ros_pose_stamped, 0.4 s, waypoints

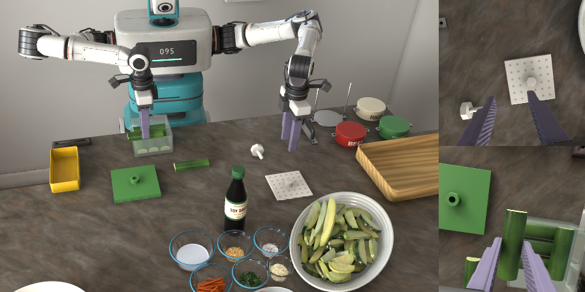R 354 -97 107, 1 0 -100, -100 -6 -1, 33. L 520 332 142, 0 0 -100, 100 6 0, 50. Base. Camera 1623 -128 1022, -77 17 -61, 19 98 3
right_pose: {position: {x: 0.3543, y: -0.0967, z: 0.1071}, orientation: {x: -0.730, y: 0.684, z: -0.004, w: 0.002}}
right_gripper: {position: 0.0327}
left_pose: {position: {x: 0.5202, y: 0.3322, z: 0.1416}, orientation: {x: -0.685, y: -0.729, z: -0.001, w: 0.001}}
left_gripper: {position: 0.0504}
base: {forward: 0.0000, left: 0.0000, turn_left: 0.000}

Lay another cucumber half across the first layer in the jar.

right_pose: {position: {x: 0.3118, y: -0.0750, z: 0.1070}, orientation: {x: -0.730, y: 0.684, z: 0.001, w: 0.000}}
right_gripper: {position: 0.0309}
left_pose: {position: {x: 0.5204, y: 0.3321, z: 0.1420}, orientation: {x: -0.684, y: -0.729, z: -0.001, w: 0.001}}
